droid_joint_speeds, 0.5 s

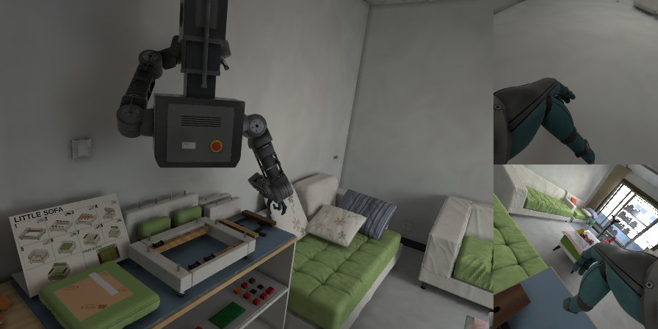R joints -11 28 2 94 -12 -109 117, 301 -537 149, -11 -13 -99, -52 -84 17, 55, tips 15 11 124, 23 82 125, 6 82 125, -10 40 66. L joints 133 -8 -84 68 57 -89 19, 530 -139 912, 67 51 -54, -71 65 -27, 96, tips 15 12 123, 21 -106 124, 4 -106 125, -13 -107 122. Torso joints 584. Base. Camera -1272 220 864, 91 -32 -25, -31 -95 9

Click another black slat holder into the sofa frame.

[0.02, 0.01, 0.00, -0.01, 0.00, 0.00, -0.01, 0.42, 0.000, 0.000, 0.000, 0.000, 0.000, 0.000, 0.000, 0.000, 0.000, 0.000, 0.000, 0.000, 0.00, -0.01, 0.00, -0.03, 0.00, 0.01, -0.01, 0.00, 0.000, 0.000, 0.000, 0.000, 0.000, 0.000, 0.000, 0.000, 0.000, 0.000, 0.000, 0.000, 0.000, -0.097, 0.148, 0.014]
